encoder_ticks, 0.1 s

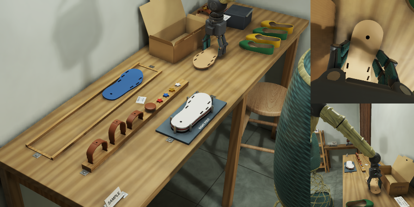R joints 147 45 -13 97 -44 -43 100, 642 -664 27, 0 -3 -100, -97 24 -1, 73. Torso joints 557. Base. Camera 41 1175 1080, 36 -73 -58, -90 -44 0
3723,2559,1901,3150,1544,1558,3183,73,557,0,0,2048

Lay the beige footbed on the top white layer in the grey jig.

3761,2545,1895,3172,1547,1538,3157,64,557,0,0,2048
